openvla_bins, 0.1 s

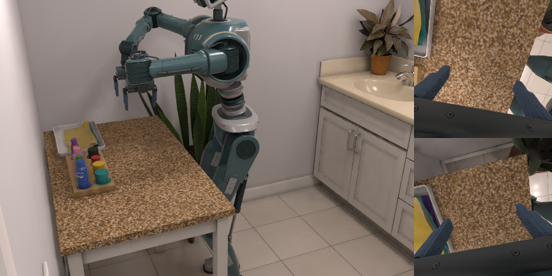R -353 -213 1999, -5 85 52, 93 -16 34, 108. L -280 -138 1834, -5 86 51, 92 -16 35, 108. Base. Camera 785, -1 -91 -40

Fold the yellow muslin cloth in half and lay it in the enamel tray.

done
